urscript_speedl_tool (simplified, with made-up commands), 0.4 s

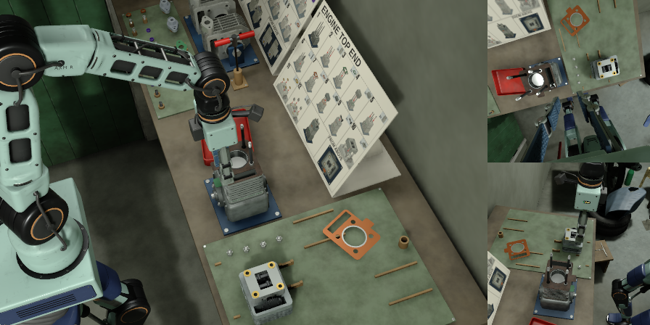R -122 1190 876, 1 100 0, 32 -1 -95, 41. Base. Camera 1469, -5 80 60, 100 7 0

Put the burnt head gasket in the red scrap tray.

speedl(in_tool([-0.015, -0.202, 0.007, 0.00, 0.00, 0.00]), a=5)
rq_move(178)
set_base([0.000, 0.000, 0.000])
